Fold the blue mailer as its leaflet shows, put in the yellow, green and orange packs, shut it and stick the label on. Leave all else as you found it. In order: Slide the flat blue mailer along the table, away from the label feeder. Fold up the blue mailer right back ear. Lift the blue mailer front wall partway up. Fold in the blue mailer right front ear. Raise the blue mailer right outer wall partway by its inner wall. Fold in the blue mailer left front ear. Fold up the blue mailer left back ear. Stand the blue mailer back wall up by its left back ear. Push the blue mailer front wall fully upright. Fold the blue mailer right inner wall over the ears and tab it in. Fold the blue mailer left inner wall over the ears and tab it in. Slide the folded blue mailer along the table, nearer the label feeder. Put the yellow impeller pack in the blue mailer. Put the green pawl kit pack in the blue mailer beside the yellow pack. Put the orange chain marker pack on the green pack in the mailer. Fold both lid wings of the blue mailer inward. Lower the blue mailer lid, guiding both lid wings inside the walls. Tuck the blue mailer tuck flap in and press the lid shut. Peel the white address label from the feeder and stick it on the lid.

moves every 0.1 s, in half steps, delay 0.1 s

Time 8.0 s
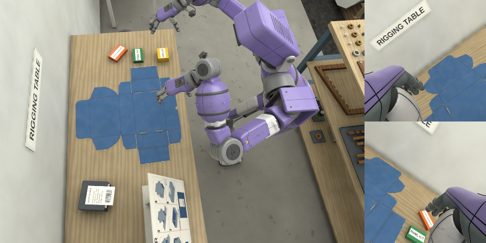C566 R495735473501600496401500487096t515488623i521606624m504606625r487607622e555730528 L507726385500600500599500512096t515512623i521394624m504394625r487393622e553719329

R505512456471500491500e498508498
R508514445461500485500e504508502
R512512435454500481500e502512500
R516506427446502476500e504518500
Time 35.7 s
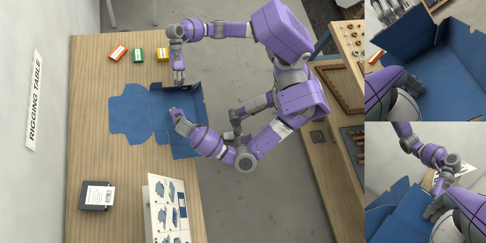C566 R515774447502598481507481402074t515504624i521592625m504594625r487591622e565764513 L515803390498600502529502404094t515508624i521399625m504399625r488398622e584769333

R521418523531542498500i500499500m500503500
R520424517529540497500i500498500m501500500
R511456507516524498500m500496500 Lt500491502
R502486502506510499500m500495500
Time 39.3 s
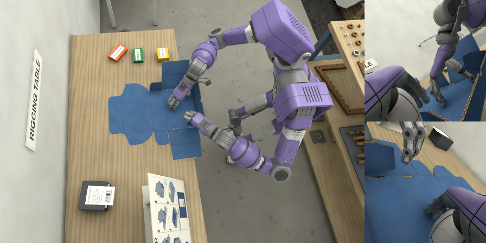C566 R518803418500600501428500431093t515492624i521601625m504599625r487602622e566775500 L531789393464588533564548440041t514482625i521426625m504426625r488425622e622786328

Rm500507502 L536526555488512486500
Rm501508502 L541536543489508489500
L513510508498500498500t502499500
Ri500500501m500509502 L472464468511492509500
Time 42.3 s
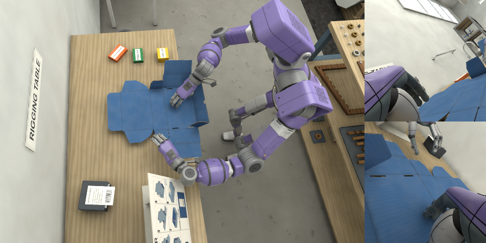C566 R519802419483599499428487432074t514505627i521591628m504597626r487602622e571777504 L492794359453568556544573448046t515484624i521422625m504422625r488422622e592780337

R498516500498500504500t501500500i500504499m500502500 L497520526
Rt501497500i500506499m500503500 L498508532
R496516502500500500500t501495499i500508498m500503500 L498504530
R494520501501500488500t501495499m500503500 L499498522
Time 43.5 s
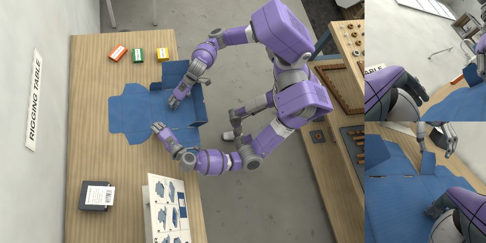C566 R518803419500600501428501431086t515497625i520597627m504599624r487602622e566775500 L491788376456573552547568444048t514485624i521422625m504422625r488422622e593781339

R502524504505502491500t500498500 L478512568480500483500t501498500e467480504
L480530562478500481500
L484542552476500479500
L485554544476500479500
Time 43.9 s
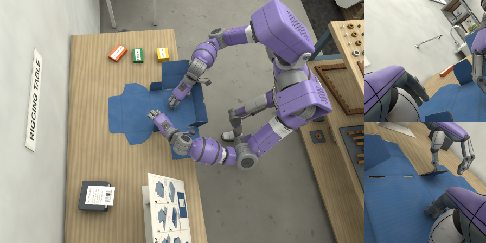C566 R518803419500600501427501431089t514495625i521599626m504599624r487602622e566775500 L488792390466585540555552435047t515484625i521422625m504422625r488422622e585777341

L488552531482500484500
L498502496500500500500
L509460461518500514500
Rt501500500 L510440431526500521500t501500500
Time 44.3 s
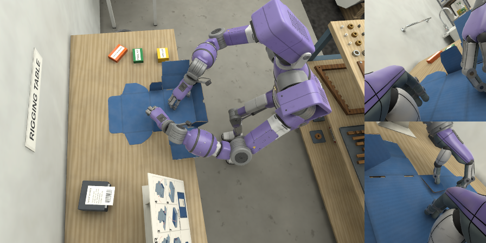C566 R518803419500600501427501431090t515494625i521599626m505599624r487602622e566775500 L487794391469588536557547433046t515483625i521422625m504422625r488422622e584776341

L514450421522500519500
L508472447513500512500t500501500
L500492480
Rt500499500
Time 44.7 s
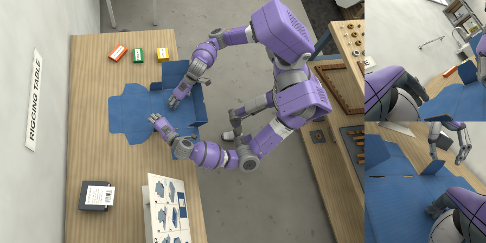C566 R518803419500600501427501431090t515494625i520599626m504599624r487602622e566775500 L489786380462581545552559438046t515483625i521422625m504422625r488422622e589777337

hold
R502522502 L496500500502498496500t500503500i500498500m500498500r500497500
R502510502 L496496500518490484500t500506500i500494500m500494500r500493500
R502498502t500501500 L496494500534482470500r500494500
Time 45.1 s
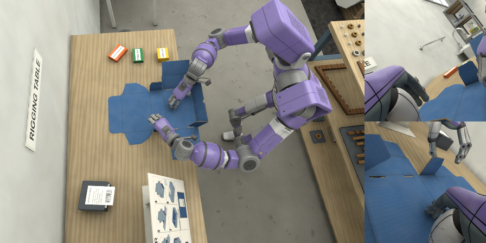C566 R518803419501600501427501431091t515493625i520600626m504600624r487602622e566775500 L489786380464580548557559443051t515486625i521420625m504420625r488419622e589777337

R500494498t500499499 L496492500539478464500
R499492494t500499500 L498492500541478463500
R499490490502498498500 L500492500541478463500
R498492484500496500500 L500492500541478463500
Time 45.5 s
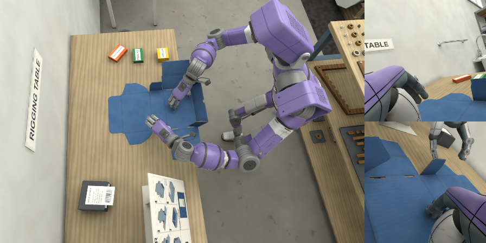C566 R518801418503600503427505431093t515493624i521601626m504601625r487602622e564774498 L489784381475572564578555468058t515490625i521417625m504417625r488416622e590779337

R496496479498494500500e489492489 L500492502541478463500
R497498477498494500500 L500492502541476463500
R498500480500494502500 L500494502541478465500
R498504480500494502500 L502494500541478465500
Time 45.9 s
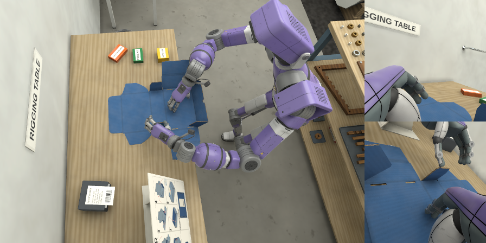C566 R517801413503600503431504428093t515493624i521601626m504601625r487602622e562773495 L489781382481554582595533501058t515490625i521417625m504416625r488416622e593781337

R498506482 L502494502541478463500
R498508486498496500500 L502494502541478463500
R499512490 L502494504541478463500e515506494
R501514494 L502494504541478465500
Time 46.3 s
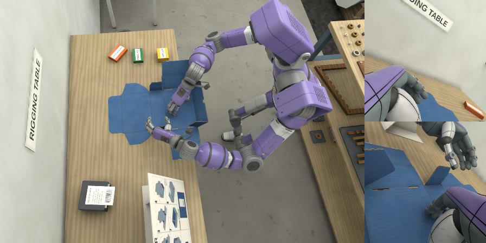C566 R517802410502600502433503426093t515493624i521601626m504601625r487602622e561774493 L489779383479534591598506520058t515490625i521417625m504416625r488416622e596782337

R500516498 L497502506539478464500
R500520500m500501500 L491516507534480468500
R500526500 L483554510523488481500
R502530502m500503501 L482584512
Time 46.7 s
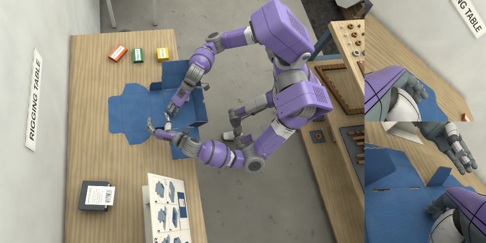C566 R516803409500600500433500426092t515493624i521601626m504599624r487602622e562775493 L488780384471516594592476532058t515490625i521417625m504416625r488416622e597785340

L507556511502502504500
R502528502i501501499m501505502 L535508506497504512500
L548482504496508518500
Ri501501499m501506503 L546472506495514524500
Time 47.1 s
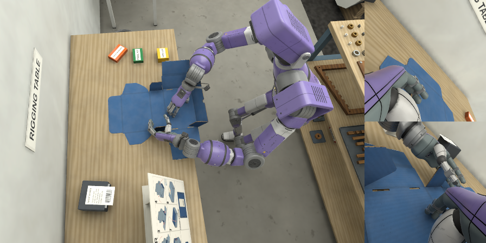C566 R516803409499600499433499426091t515492624i521599626m504598624r487602622e563775493 L493787386472513595594482530058t515490625i521416625m504416625r488412621e603789341

Rt501501500i501504498m501507503 L549476508498514520500
Ri500505497m500509502 L554480507501512510500r499506500
R503528504507498493500i500506496m500510502 L556486507503512504500r499508500
R504530502t500502501i500508496m500510502 L557496509504512498500r498510501
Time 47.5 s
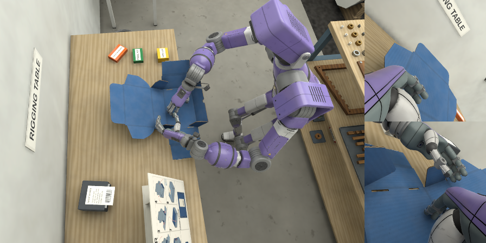C566 R516803409498600499433498426093t515492624i521601626m504598625r487602622e563775493 L504781388480511597598495521058t515490625i521416625m504416625r489410621e611790339

Ri500503498m500511502 L557510509506512497500r498510501
Ri500499501 L558522507507512495500r498510501
Rt500502500m500512500 L556536507507512495500r497508500
Ri500497502m501512500 L546544506507512493500r495506500
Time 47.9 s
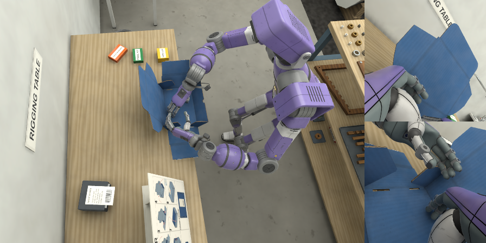C566 R517803409498600499433498426093t515493625i521603625m504599626r487602622e563775494 L517782389488509599599496512058t515490625i521416625m504416625r492420621e620792337

R500530500m501512500 L524538503r494501500
Rm501512500 L508530501r492500500
Lr491501501
Rt500500501m501513500 Lr491501501
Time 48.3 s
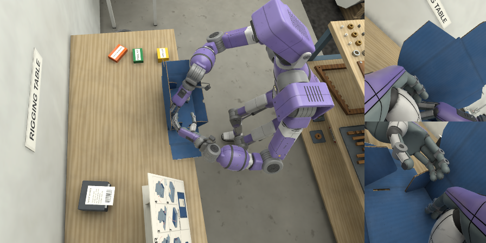C566 R517803409498600499433498426092t515493624i521602626m504599626r487602622e563775494 L521783390491508599600498509059t515490625i521416625m505415625r493418621e622793338

R500520500t500504500m501504500r500498500 L500530500506502487500r490501501
R504474500t500510500i500494500m500494500r500492500 L500530500506502487500r490502500
R510420499t500511500i500491500m500489500r500488500 Lr489502500
R524394499500488498500t500511500i500490500m500489500r500489500 Lr488502500
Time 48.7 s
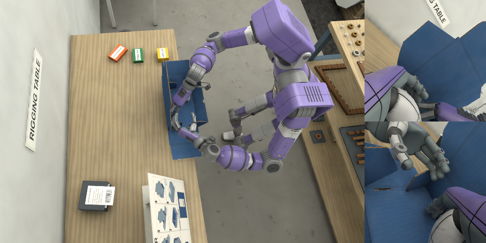C566 R518798410500600501433501426083t515500625i521597626m504598626r487597622e560772493 L521783390491508599600499509059t515490625i521416625m505415625r492417621e622793338

R550410502498476500500t500505500i500491499m500490500r500489500 Lr488501500
R578452505494460501500t500505500i500490500m500495500r500495500 Lr488501500
R600482504490446503500t500504500i500497500m500495500r500495500 Lr488501500
R610498505489442505500i500496500m500495500 Lr487501500
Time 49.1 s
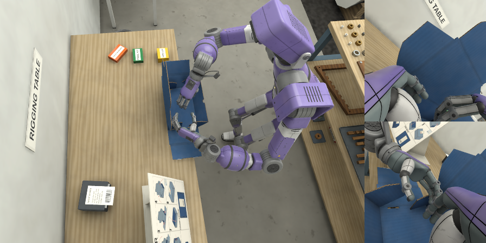C566 R535782410499600496457496410061t515509625i521585626m504586626r487585622e560770498 L521783390491508599600500509059t515490625i521416625m504416625r491417621e622793338

R612500504489438505500t500511499i500495499m500496499
R612502504488438503500t500501500i500500499 Lr487501500
R604510505489444505500t500505500i500497500m500498500
R566550502493464511500t500496500i500501500m500500501 L498532500505500489500
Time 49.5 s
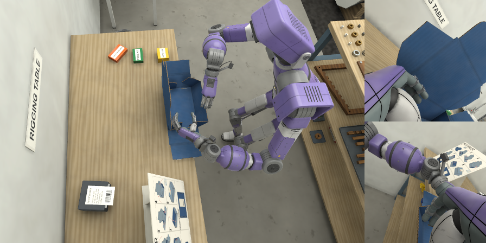C566 R559783411497599487500487401053t515514624i521583625m504582625r487583622e567772506 L521783390491508599600500509059t515490625i521416625m504416625r490416621e622793338

R516588498496486518500 L498534500507500495500
R486578498496498518500i500501500m500501500 L496534500506500497500r486501500
R470544496496500514500 L494534499506500497500r486500500
R451518492499500512500 L494534499506500497500r486499500
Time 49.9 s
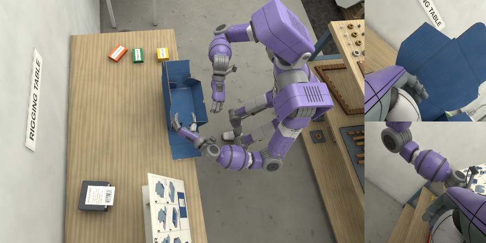C566 R560796411487598484508485401056t515512624i521582625m504582626r487583622e575778510 L521783390490507599599507509059t515490625i521416625m504416625r488418621e622795342

R437506490499500510500 L492534499506500497500
R439498491499500506500 L492534499506500497500r487498500
R446502493 L492536499507500495500r488496500
R468500494r499500500 L492534497505500491500
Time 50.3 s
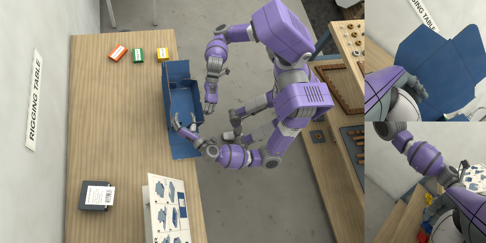C566 R548797409481597483509484402056t515511624i521583625m504583625r488583622e572776508 L520783390489506599598515510058t515490625i521416625m504416625r486419622e622797346

L492532497505500489500r488495499
hold
R494502499 Lr489495498
Lr489494498
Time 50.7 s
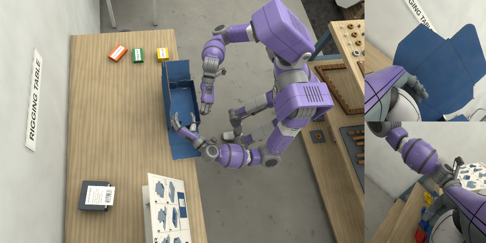C566 R546797409481597483509484402056t515512624i521583625m504583625r488583622e571776507 L520783390489505599598517510058t515490625i521416625m504416625r486418622e622797346

hold
R492502499 Lr489493499
R490502499 Lr489493499
Lr490493499
Rr499500500 Lr490493499
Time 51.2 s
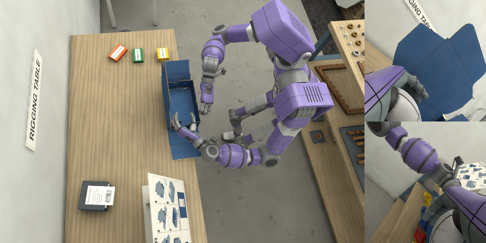C566 R546797409481597483509485402056t515512624i521583625m504583625r488583622e571776507 L520783390489505599598517510058t515490625i521416625m504416625r487416621e622797346

Lr490493499
hold
hold
hold
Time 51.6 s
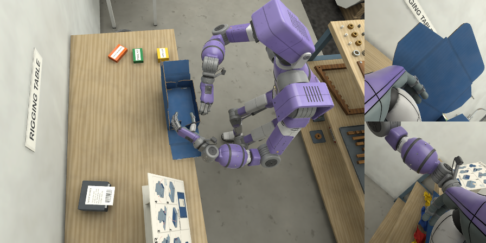C566 R546797409481597483509485402056t515512624i521583625m504583625r487583622e571776507 L520783390489505599598517510058t515490625i521416625m504416625r487414621e622797346

L495532495503502492500
L497534496500502498500r490497500
L497534496498500500500
L496534498500500500500
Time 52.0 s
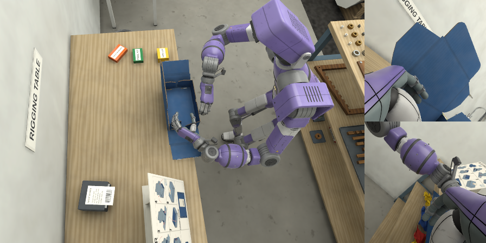C566 R546797409481597483509484402056t515512624i521583625m504583625r487583622e571776507 L521785390488508599596525509058t515490625i521416625m504416625r487412622e622798348

Rr500501500 L498532498500500502500r490500500
R497500506 L498532498500500502500r490501500
R511488544498500500500 L498530500500502496500r491502500
R522474583494498499500 Lt495503499r492503500
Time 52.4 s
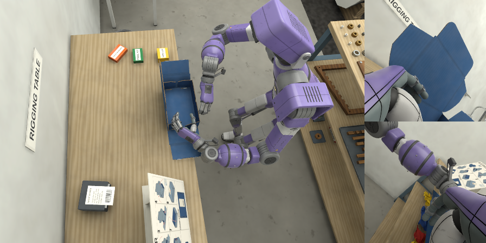C566 R547795413481596482509484402056t515512624i521583625m504583625r487584622e573775512 L521785390488510599595532508056t520487625i521416625m504416625r486412622e622798350

R513476610490498497500 Lt494504499r493503500
R494486618487498494500r500499500 Lt493505499r493504500
R484492619485498494500 Lt492507499r494504500
R481494621487496494500 Lt491507499r494504500
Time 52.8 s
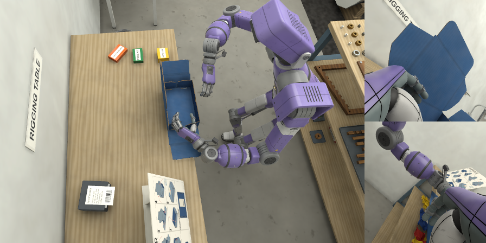C566 R547791441484594471511473404056t515512624i521583625m504583625r487583622e588760536 L521785390489511599595531508056t519487624i521416625m504416625r486414622e622798349

R481494623487496494500 Lt490507499
R482494619485498494500 Lt490507499r494503500
R481494621485498494500 L498530500t490508499
R479494620485498494500 L498530500t490508499r495502500
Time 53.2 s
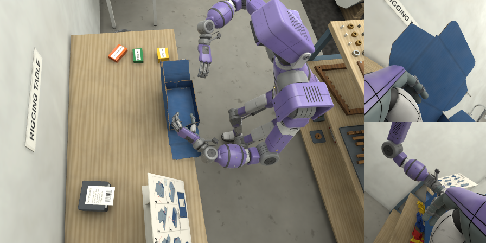C566 R544788467488591460512462408056t515511624i521583625m504583625r487583622e602741547 L521785390489511599595530508057t517488625i521416625m504416625r486416622e622798349

R470494613484496496500e513446512 Lt489508499
R454494599484494498500 Lt489508498
R426496560486494502500
R403504516488492503500 Lt489507498r495500499
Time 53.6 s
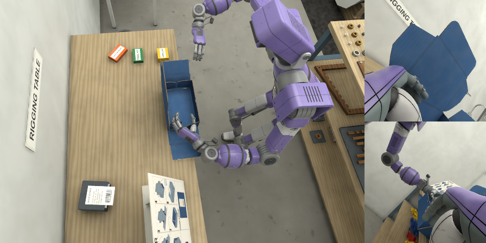C566 R532787484488585449515451414056t515511624i521583625m504583625r487583622e601742547 L521785390489511599595530508058t516489624i521416625m504416625r486417622e621798349

R387506488489492505500e406608430 Lr496500499
R382506478491492507500e389568420 Lt495503500i500501500m500501500r499499500
R384506476493490507500e384540411 Lt499496500i500504500m500502500r500499500
R390506475493490505500e383514405 Lt499491499i500506499m500503499r500499501
